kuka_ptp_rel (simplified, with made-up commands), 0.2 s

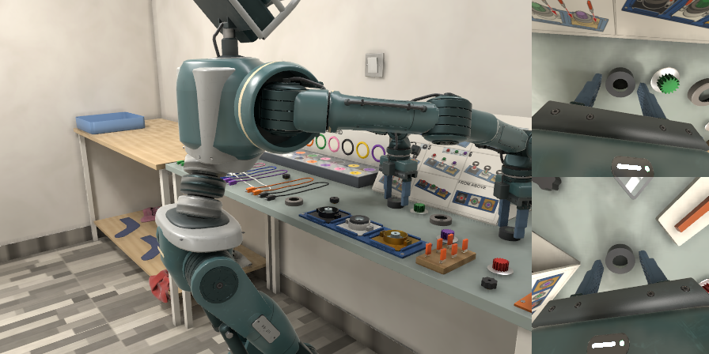R joints 85 34 -106 47 -79 73 -143, 603 -339 27, 0 0 -100, -41 -91 0, 62. L joints 79 2 -95 60 -97 81 -121, 523 -21 26, 0 1 -100, 1 -100 -1, 63. Torso joints 370. Base. Camera -372 -1037 456, 41 87 -26, 90 -43 -3

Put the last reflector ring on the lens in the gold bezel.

R: PTP_REL {A1 -0.12, A2 -0.08, A3 -0.01, A4 -0.06, A5 -0.02, A6 -0.10, A7 0.03}
L: PTP_REL {A1 -0.02, A2 0.05, A3 -0.01, A4 0.06, A5 -0.01, A6 -0.02, A7 0.02}
